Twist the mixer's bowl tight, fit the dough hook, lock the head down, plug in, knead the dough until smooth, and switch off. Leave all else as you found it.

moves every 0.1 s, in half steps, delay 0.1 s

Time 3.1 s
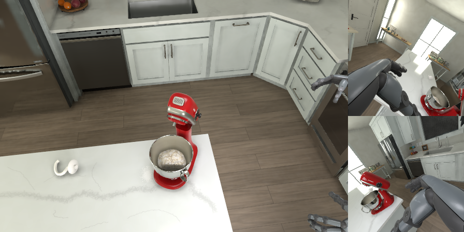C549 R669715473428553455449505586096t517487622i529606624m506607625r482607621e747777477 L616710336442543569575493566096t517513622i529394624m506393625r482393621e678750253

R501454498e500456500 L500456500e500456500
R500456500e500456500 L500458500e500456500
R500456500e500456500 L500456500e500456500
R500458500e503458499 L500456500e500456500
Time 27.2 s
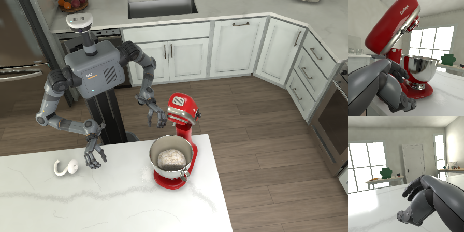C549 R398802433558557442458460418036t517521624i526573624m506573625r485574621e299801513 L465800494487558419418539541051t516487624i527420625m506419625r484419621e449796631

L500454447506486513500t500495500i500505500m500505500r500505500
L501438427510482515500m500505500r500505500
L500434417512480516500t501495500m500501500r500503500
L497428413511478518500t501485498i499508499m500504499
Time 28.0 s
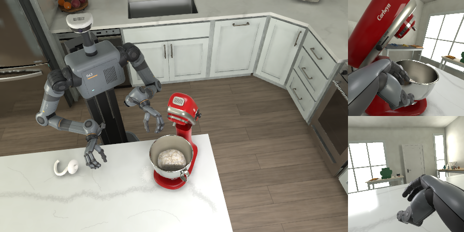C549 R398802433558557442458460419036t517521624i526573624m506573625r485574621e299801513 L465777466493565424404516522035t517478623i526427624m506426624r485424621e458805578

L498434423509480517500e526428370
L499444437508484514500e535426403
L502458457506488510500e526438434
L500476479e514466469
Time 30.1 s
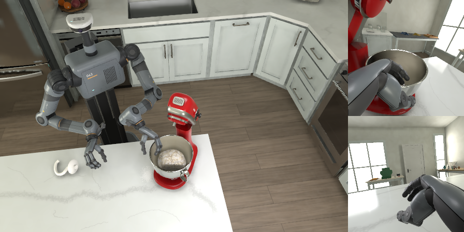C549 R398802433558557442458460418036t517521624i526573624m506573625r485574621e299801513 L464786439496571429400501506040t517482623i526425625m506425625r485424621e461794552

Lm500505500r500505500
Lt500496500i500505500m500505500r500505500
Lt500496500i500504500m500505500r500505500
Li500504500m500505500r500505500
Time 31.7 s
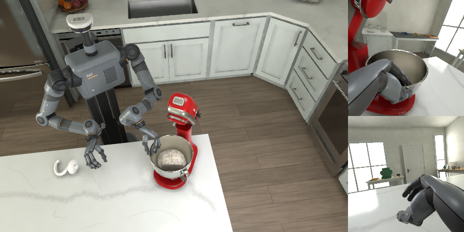C549 R398802433558557442458460418036t517521624i526573624m506573625r485574621e299801513 L464786439497571429400501506003t517463624i524445625m506442624r486435621e461794552

Lt500498500i500503499r500501500
Lt502483493i499515495m500505498r500503499
Lt505467481i498525489m500511495r500506498
Lt508457469i497532482m500515492r501507498
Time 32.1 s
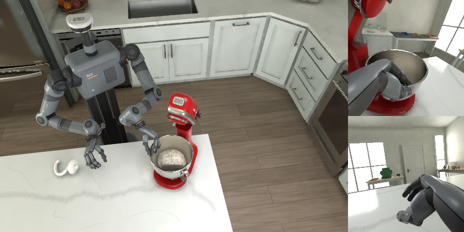C549 R398802433558557442458460418036t517521624i526573624m506573625r485574621e299801513 L464786439496571429400501506000t517459624i524445625m506442624r486436621e461794552

Lt508458470
L499500502t509458471i497532482m500514493
L500500507500506500500
L501500510500510500500
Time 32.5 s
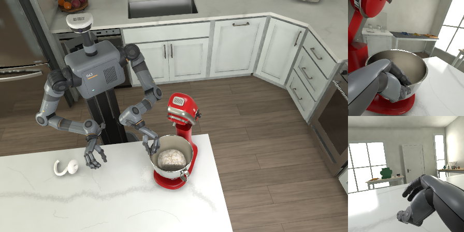C549 R398802433558557442458460418036t517521624i526573624m506573625r485574621e299801513 L464786439497571429400501506000t515457622i524446625m506444624r486441620e461794552

L501500514500512500500
L503500515500514500500
L503500515500514500500
L503500515500514500500
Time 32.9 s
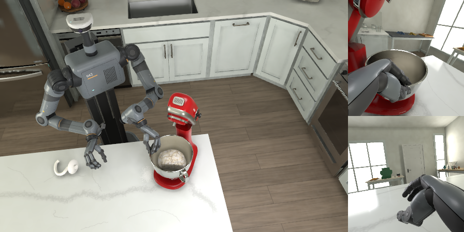C549 R398802433558557442458460418036t517521624i526573624m506573625r485574621e299801513 L465786441491571430401501514000t516458622i524446625m506444624r486441620e463795556

L503500515500514500500
L503500515500514500500
L503500518500514500500t510458471i497533480m500514492
L503500518502514501500
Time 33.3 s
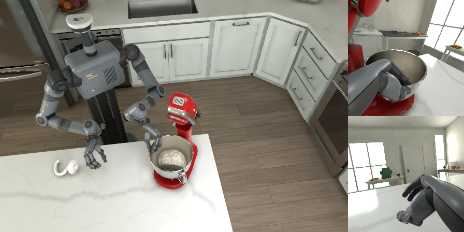C549 R398802433558557442458460418036t517521624i526573624m506573625r485574621e299801513 L465786443484570431403501523000t516458622i524446625m506444624r486441619e465796560

L503500518502514501500e519498523
L505500519501514498500
L505500519501512498500
L505500519500512500500
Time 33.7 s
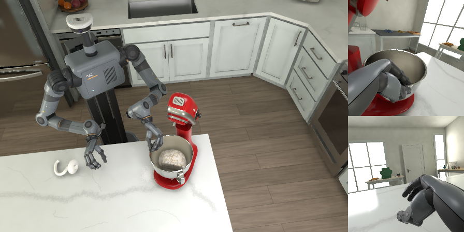C549 R398802433558558442458460418036t517521624i526573624m506573625r485574621e299801513 L466787445478570433405501532000t516458622i524446625m506444624r486442619e469796564

L507498520502514501500
L507498520502514501500
L507500520501514498500
L509498521501514498500
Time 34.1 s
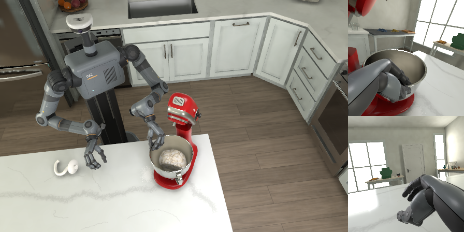C549 R398802433558558442458460418036t517521624i526573624m506573625r485574621e299801513 L466787447471570435409501541000t517458622i524446625m506444624r486442619e471795568

L509498524500514500500
L510498522500514500500
L510498522501514498500i497534480r500500501
L510498522503514499500
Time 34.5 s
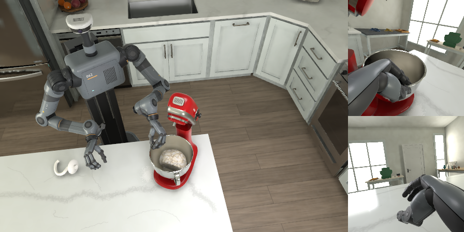C549 R398802432558558442458460418036t517521624i526573624m506573625r485574621e299801513 L467787449466570438413501549000t517458622i524446625m506444624r486442619e473795572

L510498522502514501500t509458472m500513493r500504499
L512498523500512500500
L512498523501512498500t508458471i497532482r500505498
L499498506500500500500
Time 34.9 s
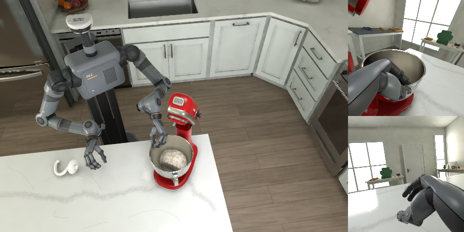C549 R397802432558558442458460418036t517521624i526573624m506573625r485574621e299801513 L468787450460570441418501557000t517457622i524445626m506444624r487443620e476794575

hold
hold
hold
hold
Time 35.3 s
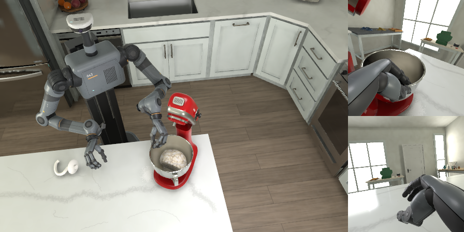C549 R398802433558557442458460418036t517521624i526573624m506573625r485574621e299801513 L468787450460570441418501557000t517457622i524445626m506444624r487444620e475794574

R498498503 L500498507
L500498504500500500500
hold
hold
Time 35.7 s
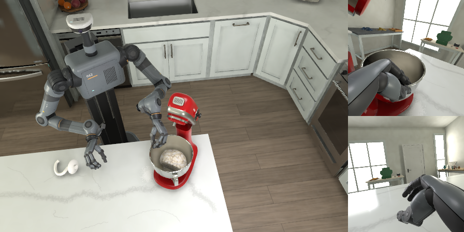C549 R398802433558557442458460418036t517521624i526573624m506573625r485574621e299801513 L468787450460570441418501557000t516457622i524445626m506444624r487444619e475794574

hold
L499498502500500500500
hold
hold
hold
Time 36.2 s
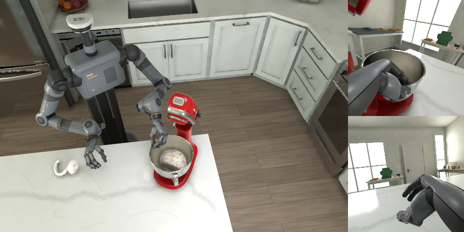C549 R398802433558557442458460418036t517521624i526573624m506573625r485574621e299801513 L468787450461570440417501556000t516458622i524445626m506444624r487444619e475794574

L499500502500500500500
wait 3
Lt507462476i498528485m500511494r500503499
Lt503483493i499512496m500505498r500501500
Lt500501500i500499500m500499500r500499500
Lt500501500
L498500499t500501500i500498500m500498500r500498500
Lt500501500i500498500m500498500r500498500
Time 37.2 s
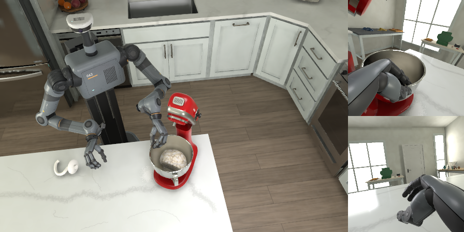C549 R398802433558557442458460418036t517521624i526573624m506573625r485574621e299801513 L468787450461570440417501556000t516460623i524443626m506443624r486442620e475794574

Lt500504500i500496500m500496500r500495500
Lt500512500i501488499m500490500r499489501
Lt500513500i501487497m500489500r499488501
Li501492498m500493500r499492501
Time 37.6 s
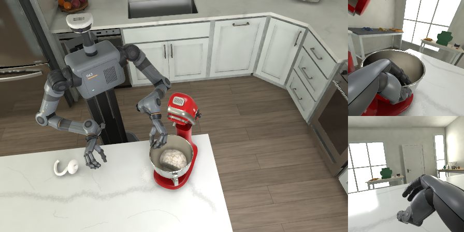C549 R397802433558557442458460418036t517521624i526573624m506573625r485574621e299801513 L468787450460570440417501556009t516464623i525438626m506438624r486437620e475794574

Li500498500m500499501r500498500
Lt500502501r500502500
Li500502501
hold
R502500501
